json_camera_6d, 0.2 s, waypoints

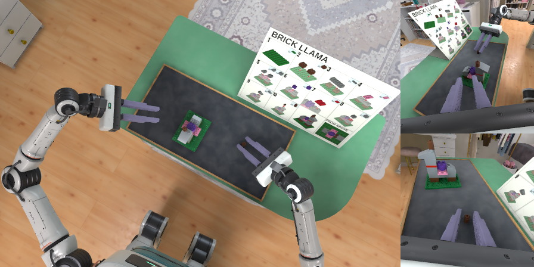R 159 38 1050, -53 -50 68, 75 -65 11, 30. L -146 -60 937, 82 9 56, 1 98 -18, 25. Camera 1877, -1 -18 -98
{"right": {"position": [0.159, 0.038, 1.050], "rotation": [-0.384, -0.572, -0.725, 0.754, -0.647, 0.111], "gripper": 0.030}, "left": {"position": [-0.146, -0.060, 0.937], "rotation": [0.572, -0.150, -0.806, 0.010, 0.984, -0.177], "gripper": 0.025}}

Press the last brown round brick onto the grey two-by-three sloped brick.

{"right": {"position": [0.159, 0.039, 1.055], "rotation": [-0.387, -0.572, -0.723, 0.754, -0.648, 0.110], "gripper": 0.000}, "left": {"position": [-0.146, -0.060, 0.937], "rotation": [0.571, -0.151, -0.807, 0.009, 0.984, -0.178], "gripper": 0.025}}
